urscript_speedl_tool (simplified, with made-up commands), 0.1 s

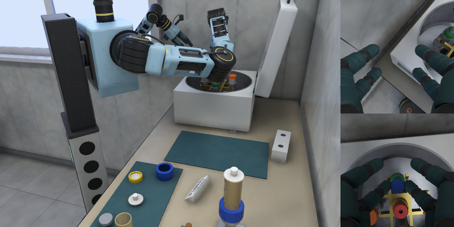R 225 348 1251, 20 86 47, 91 0 -40, 34, tips 18 -25 131, 19 25 131, -19 17 133, -19 -16 133. L 61 313 1355, 63 74 21, 32 0 -95, 45, tips 19 31 131, 19 -31 132, -19 -31 131, -19 31 131. Base. Camera 602, -2 45 89, 100 5 0

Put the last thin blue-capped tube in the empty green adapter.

right: speedl(in_tool([-0.047, 0.000, 0.081, 0.00, 0.00, 0.00]), a=5)
right: rq_move(178)
right: set_thumb([0.000, 0.000, 0.000])
right: set_index([0.000, 0.000, 0.000])
right: set_middle([0.000, 0.000, 0.000])
right: set_ring([0.000, 0.000, 0.000])
left: speedl(in_tool([0.000, 0.000, 0.000, 0.00, 0.00, 0.00]), a=5)
left: rq_move(153)
left: set_thumb([0.000, 0.000, 0.000])
left: set_index([0.000, 0.000, 0.000])
left: set_middle([0.000, 0.000, 0.000])
left: set_ring([0.000, 0.000, 0.000])
set_base([0.000, 0.000, 0.00])
